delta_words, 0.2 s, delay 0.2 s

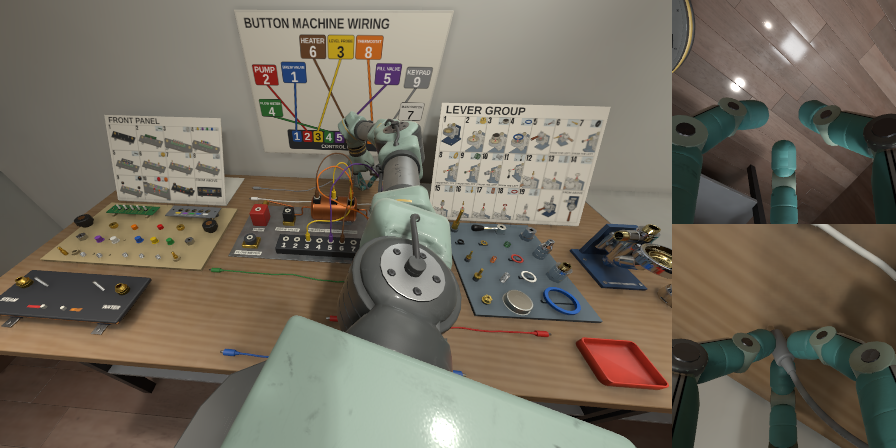R 113 506 772, 25 96 12, -96 24 10, 10, tips 0 -15 145, 10 5 145, -11 5 145. L -394 399 -266, -10 96 -28, -33 -30 -90, 25, tips 0 20 147, 17 -10 147, -18 -10 147. Base. Head -70 42. Camera 549, 0 68 74, 100 0 0

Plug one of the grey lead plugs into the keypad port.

R left 22 up 68 near 1 tipaway 9 ccw 4 tipright 3 close 10t500504498i492497496m508498496 L right 0 close 1t500500500i500500500m500500500 B500500500 E500500
